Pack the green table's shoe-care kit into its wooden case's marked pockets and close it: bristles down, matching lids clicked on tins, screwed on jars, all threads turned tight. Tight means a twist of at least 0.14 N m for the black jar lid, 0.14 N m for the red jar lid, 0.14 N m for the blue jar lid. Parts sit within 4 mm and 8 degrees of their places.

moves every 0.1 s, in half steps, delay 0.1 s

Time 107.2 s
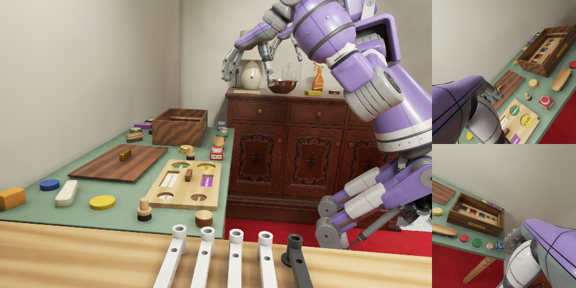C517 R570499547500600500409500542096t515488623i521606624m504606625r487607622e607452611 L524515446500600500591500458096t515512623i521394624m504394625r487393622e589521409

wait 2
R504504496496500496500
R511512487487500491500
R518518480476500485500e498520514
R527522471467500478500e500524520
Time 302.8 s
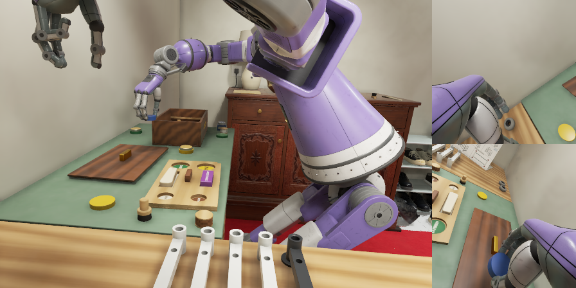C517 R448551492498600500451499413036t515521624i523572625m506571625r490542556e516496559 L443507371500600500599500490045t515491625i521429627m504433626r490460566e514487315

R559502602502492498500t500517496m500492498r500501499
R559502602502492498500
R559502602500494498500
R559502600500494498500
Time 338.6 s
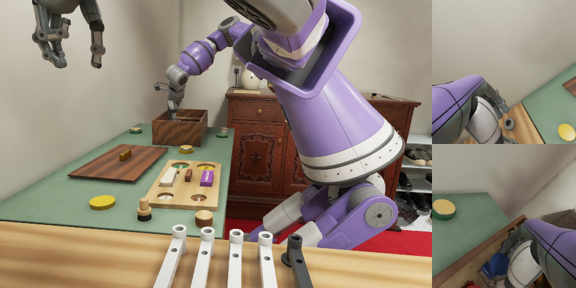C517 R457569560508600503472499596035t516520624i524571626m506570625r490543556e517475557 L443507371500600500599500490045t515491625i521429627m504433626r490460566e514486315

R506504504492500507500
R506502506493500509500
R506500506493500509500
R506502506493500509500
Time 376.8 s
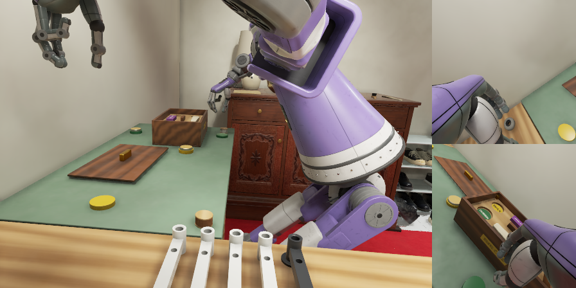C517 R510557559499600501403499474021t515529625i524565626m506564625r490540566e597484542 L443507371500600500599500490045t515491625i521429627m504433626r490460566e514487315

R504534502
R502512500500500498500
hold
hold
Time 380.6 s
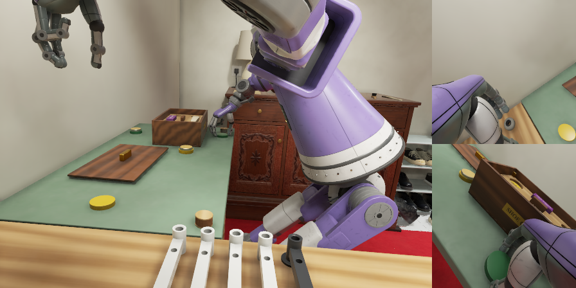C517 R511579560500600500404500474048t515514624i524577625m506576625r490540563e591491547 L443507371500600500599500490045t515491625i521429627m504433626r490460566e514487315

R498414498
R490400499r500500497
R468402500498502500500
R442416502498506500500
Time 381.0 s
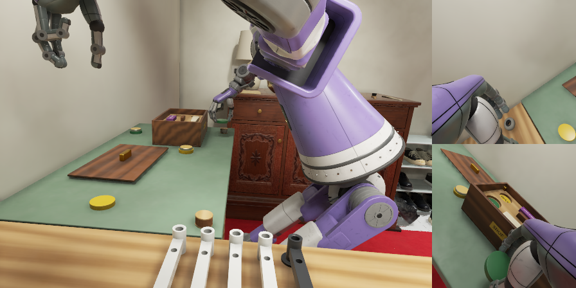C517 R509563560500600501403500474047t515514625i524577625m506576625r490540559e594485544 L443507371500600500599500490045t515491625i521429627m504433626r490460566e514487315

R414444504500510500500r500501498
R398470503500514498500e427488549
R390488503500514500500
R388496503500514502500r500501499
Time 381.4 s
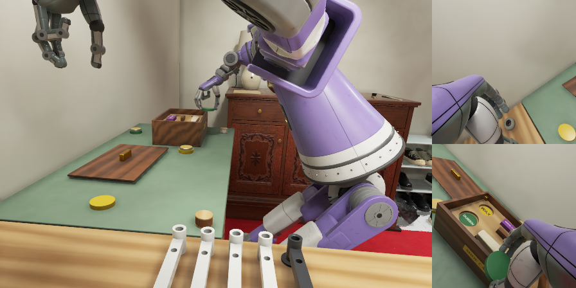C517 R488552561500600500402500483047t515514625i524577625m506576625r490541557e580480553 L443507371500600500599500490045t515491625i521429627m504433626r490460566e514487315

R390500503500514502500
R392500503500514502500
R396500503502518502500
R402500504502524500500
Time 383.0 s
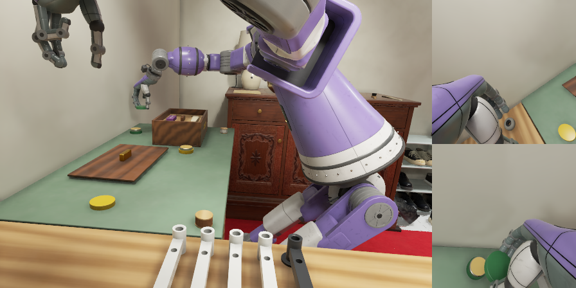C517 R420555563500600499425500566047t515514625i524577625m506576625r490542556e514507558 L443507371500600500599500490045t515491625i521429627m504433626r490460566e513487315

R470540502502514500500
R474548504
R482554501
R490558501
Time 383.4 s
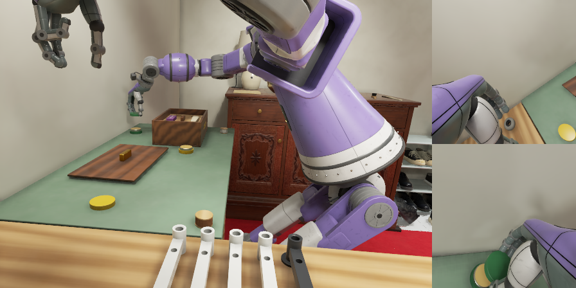C517 R414563564500600500429500570047t515514625i524577625m506576625r490542556e508510554 L443507371500600500599500490045t515491625i521429627m504433626r490460566e513487315

R496556500
R500548502
R500530500
hold
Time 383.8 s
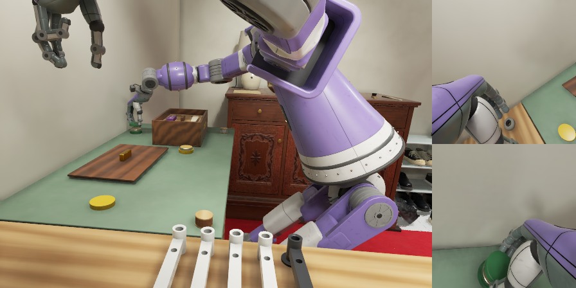C517 R414574564500600500429500570047t515514625i524577625m506576625r490542556e506514552 L443507371500600500599500490045t515491625i521429627m504433626r490460566e513487315

hold
hold
R500504502
R502508502498500500500
R502510502
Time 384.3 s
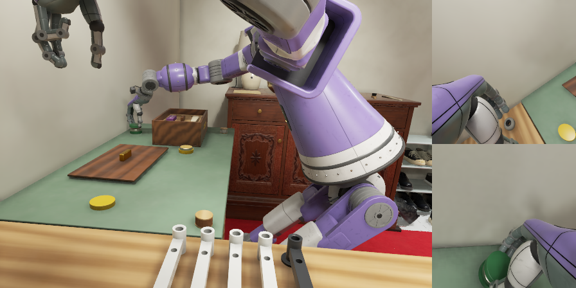C517 R414575564500600500429500570047t515514625i524577625m506576625r490542556e506515552 L443507371500600500599500490045t515491625i521429627m504433626r490460566e513487315

R500508502
R500510500
R500510500
R500512500
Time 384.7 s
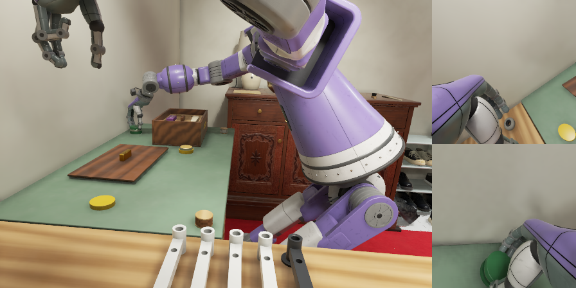C517 R414577564500600499429500570047t515514625i524577625m506576625r490542556e506516552 L443507371500600500599500490045t515491625i521429627m504433626r490460566e513487315

R500512500
R500510500
Rt500515498i500492499r500501499
hold
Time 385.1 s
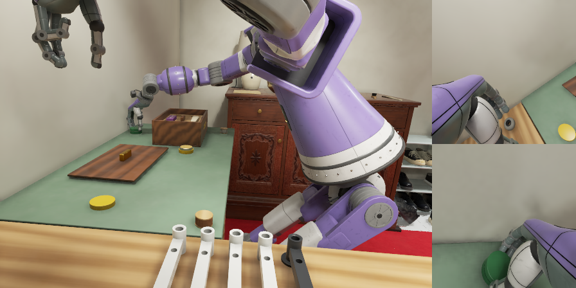C517 R414579564500600499429500570047t515514625i524577625m506576625r490542556e506517551 L443507371500600500599500490045t515491625i521429627m504433626r490460566e513487315

hold
R500500500t500508499i499496499m500496499
R500498500500498500500t501500500i499500500m499500500r500499501
Rt501499500i499501500m500501500
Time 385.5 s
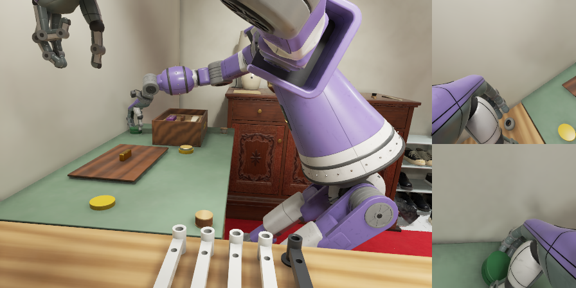C517 R414578564500600499429500570048t514513624i524577625m506576625r490543555e506517551 L443507371500600500599500490045t515491625i521429627m504433626r490460566e513487315

R500496500500500500500t501499500i500502500m500502500
R500486498t500499500i500502500m501502500
R500476498502502500500t500498500i500503500m500503500
R500480500t500495500i500506500m500507500r500499503
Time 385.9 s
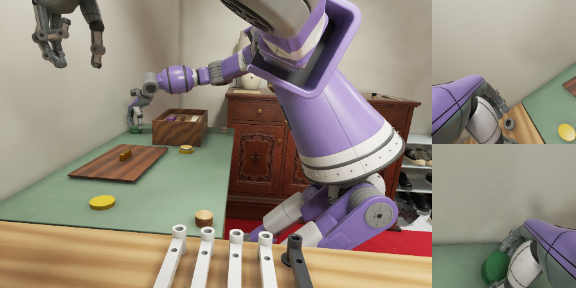C517 R414577564500600500428500570052t515511624i524579625m507578625r490542556e506516552 L443507371500600500599500490045t515491625i521429627m504433626r490460566e513487315

R500490500t500497500r500499505
Rt500499500r500498506
Rr500499506
Rt500509500i497495500m498495500
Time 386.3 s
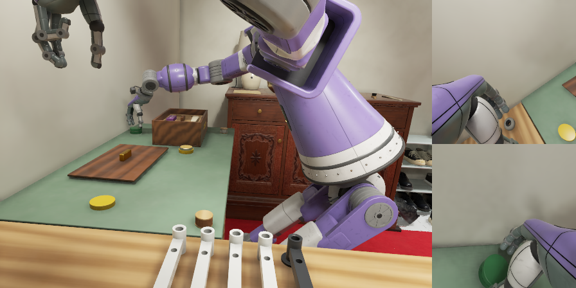C517 R414575564500600500429500570061t515508624i524585625m506585625r490540562e507515552 L443507371500600500599500490045t515491625i521429627m504433626r490460566e513487315

Rt499512500i498497500m498497501
Rt499512500i499497501m498497501
Rt500511500i500497501m499497501
Rt501510500m499496501
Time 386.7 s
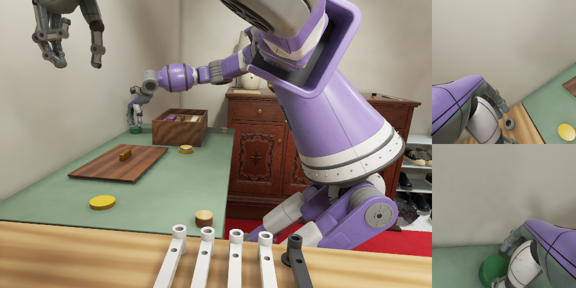C517 R414575564500600500429500570046t514520625i522581626m504581626r490540565e507515552 L443507371500600500599500490045t515491625i521429627m504433626r490460566e513487315

Ri500495500m500496501
Ri500495500m500495500
Ri500495500m500495500
Ri499495500m500495499
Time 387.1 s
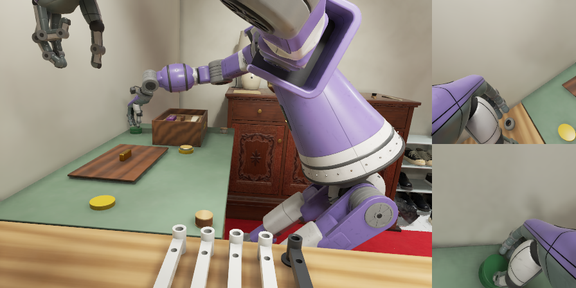C517 R414575564500600500429500570032t515528625i522575626m504575627r490540565e507515552 L443507371500600500599500490045t515491625i521429627m504433626r490460566e513487315

Ri499495500m500495500
Ri499495499m500495499
Ri500494499m500495499
Ri500495499m500495499
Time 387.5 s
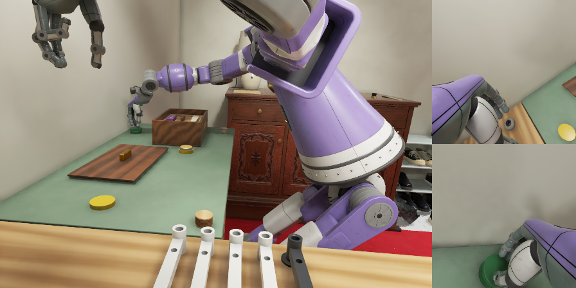C517 R414575564500600500429500570025t515529625i521569626m504569626r490540565e507515552 L443507371500600500599500490045t515491625i521429627m504433626r490460566e513487315

hold
R500504500
R500508500
R500512500e496496498
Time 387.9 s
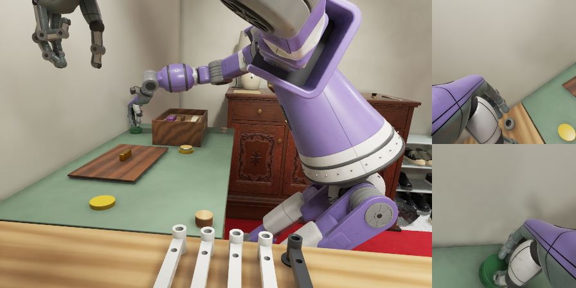C517 R414575564500600500429500570021t515529625i521565625m504565625r490540565e507515552 L443507371500600500599500490045t515491625i521429627m504433626r490460566e513487315

R500516500
R500520500
R502526500
R502530500t500502500
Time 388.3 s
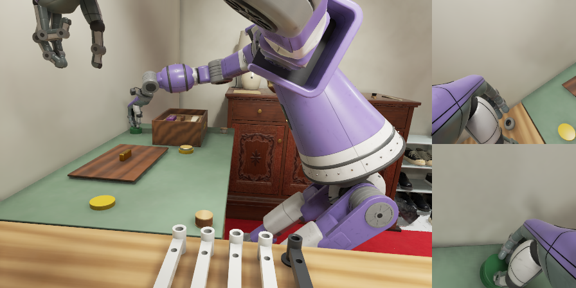C517 R413576564499600500429499570021t515528625i521564625m504564625r490540565e506515552 L444507370500600500599500490045t515491625i521429627m504433626r490460566e514487315

R502532500i500499500m501501501
R502532502t500501500
Ri500498500
R502522502t501501500
R504510500
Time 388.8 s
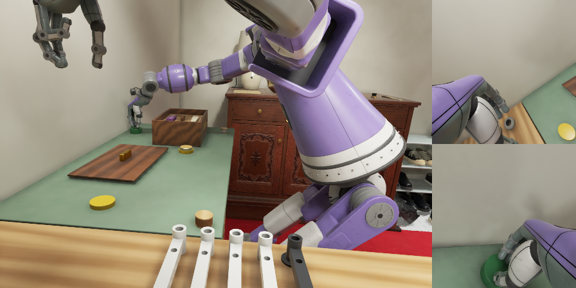C517 R413576564499600500429499570021t515528624i521564625m505564625r490540565e506515552 L444507370500600500599500490045t515491625i521429627m504433626r490460566e514487315

R502500500
R502492500i500501500m499501500
R502490502
Rm499500500
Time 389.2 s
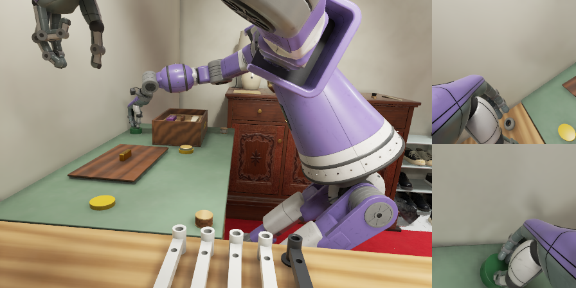C517 R414576564500600500429500570020t515529624i521563625m505565626r490540565e506515552 L443507371500600500599500490045t515491625i521429627m504433626r490460566e514487315

R500500500
hold
Rt500496500i503503500m503503500r500500501
R500500500500498500500t500491500i503509500m503508500
Rt500486500i502514500m502513500
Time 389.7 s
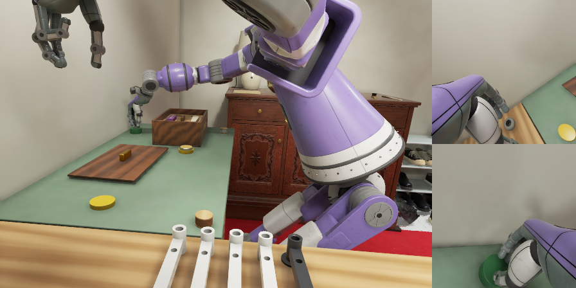C517 R414575564500600500429500570028t515525624i523568625m506569626r490540566e507515552 L443507371500600500599500490045t515491625i521429627m504433626r490460566e514487315

Rt500483500i500516500m500516500
Rt500486500i500513500m500514500
R500500500500502500500
hold
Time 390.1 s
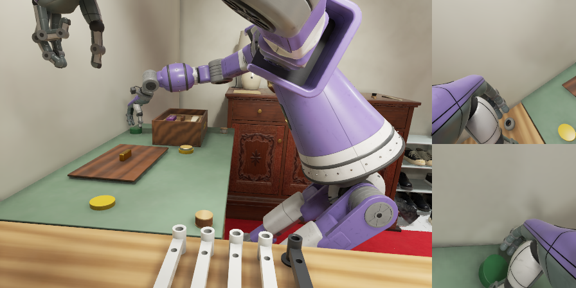C517 R414575564500600500428500570061t515509624i524585625m506585626r490540566e507515552 L443507371500600500599500490045t515491625i521429627m504433626r490460566e514487315

hold
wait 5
R500504500
R498510500500498498500
R498520500
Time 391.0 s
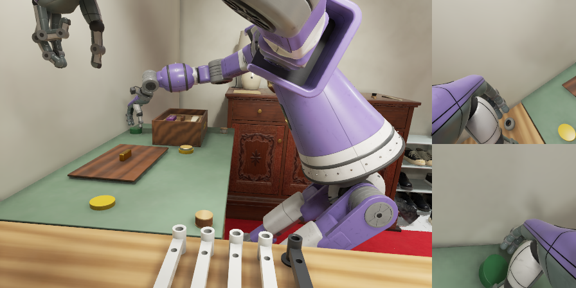C517 R414575564500600500429500570065t515507624i524586625m506587626r490540566e506515552 L443507371500600500599500490045t515491625i521429627m504433626r490460566e514487315

R500528500
R500522500
hold
hold
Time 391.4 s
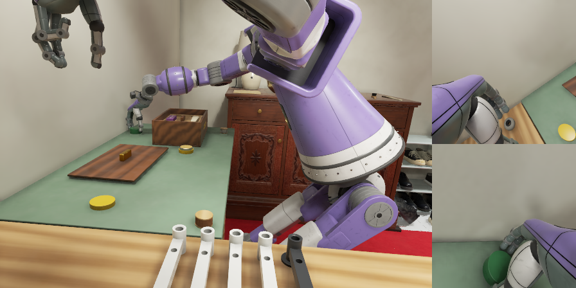C517 R414579564501600500428500570065t515507624i524586625m506587626r490540566e506517551 L443507371500600500599500490045t515491625i521429627m504433626r490460566e514487315

hold
Rt500506500i500495500m500495500
hold
Ri500495500m500495500
Rt500504500i500495500m500495500
Rt500504500i500495500m500494500
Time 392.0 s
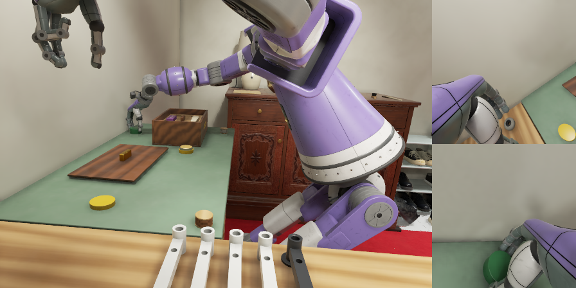C517 R414579564501600500428500570055t515512624i524582625m506582626r490540566e506517551 L443507371500600500599500490045t515491625i521429627m504433626r490460566e514487315

Rt500504500i500495500m500494500
Rt500499500i499500500m500494500
Rt500505500i500498500m500498499
Rt500511499i500496500m500497499r500500497
Rt501517498i500493499m500495498
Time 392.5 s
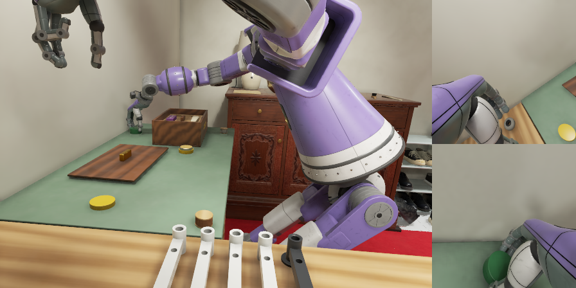C517 R414579564501600500428500570050t515512625i523578626m506576626r490540566e506517551 L443507371500600500599500490045t515491625i521429627m504433626r490460566e514487315

Rm500494498r500500497
R500494500t501516498i499491499m500491498r500500497
R500468500
R500436500m500492498r500500497
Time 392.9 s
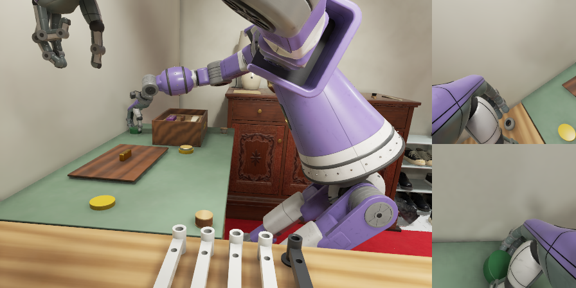C517 R414579564501600500428500570047t515515624i524577625m506577625r490540562e506516551 L443507371500600500599500490045t515491625i521429627m504433626r490460566e514487315

R502408498r500501497
R510398495500498500500
R527398484498488500500r500501497e534456528
R548414473498474502500e559456536
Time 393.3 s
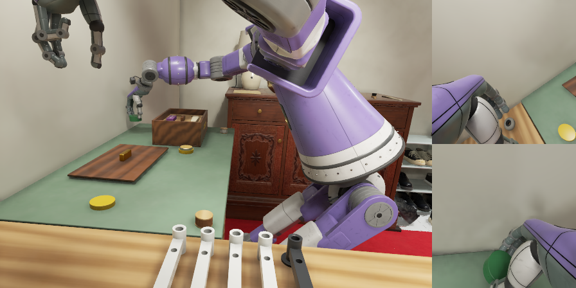C517 R415560563500600500427500569047t515515625i524577626m506576625r490541558e510508555 L443507371500600500599500490045t515491625i521429627m504433626r490460566e514487315

R574442461498454502500
R589468452496438504500r500501499
R597488448496434504500
R603496445494434504500
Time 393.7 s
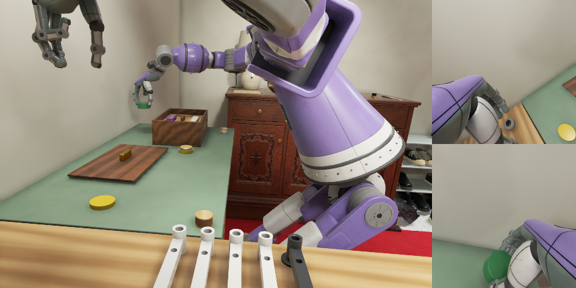C517 R427549556498600499411498546047t515515625i524577626m506576625r490542556e524503562 L443507371500600500599500490045t515491625i521429627m504433626r490460566e514487315

R602500443494434502500
R599500445494436502500
R599500445494436502500
R601502447492436501500e580462491
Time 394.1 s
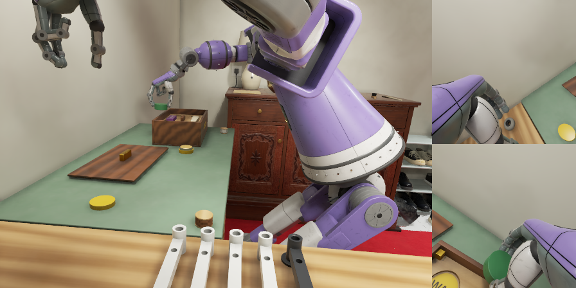C517 R451549542496600495400496494047t515515625i524577626m506576625r490543556e551490564 L443507371500600500599500490045t515491625i521429627m504433626r490460566e514487315

R597502448492438501500
R595504448492438501500
R577518457494448500500
R554532468494462500500
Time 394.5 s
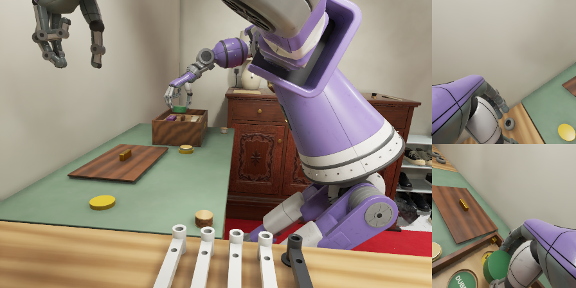C517 R471549531498600490412494453047t515515625i524577626m506576625r490543556e563485561 L443507371500600500599500490045t515491625i521429627m504433626r490460566e514487315

R529544484496480500500
R514546493
R504532498
hold
